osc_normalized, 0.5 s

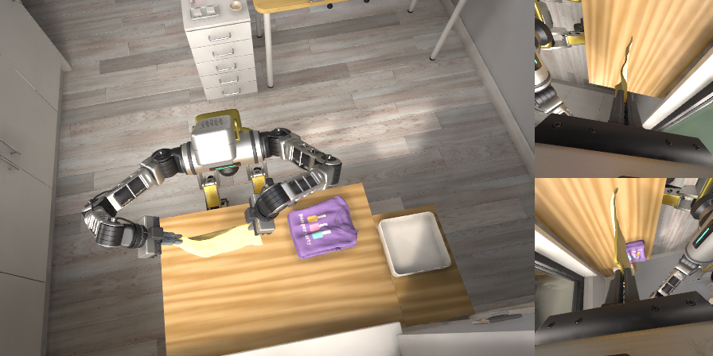R 400 -164 384, 0 65 -76, -100 0 0, 4. L 400 65 386, 0 -37 -93, 100 0 0, 3. Base. Camera 728 98 1459, -40 4 -91, 18 98 -4

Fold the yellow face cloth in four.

[-0.071, -0.006, -0.103, 0.000, 0.000, 0.000, 1.00, -0.069, 0.006, -0.102, 0.000, 0.000, 0.000, 1.00, 0.000, 0.000, 0.000]
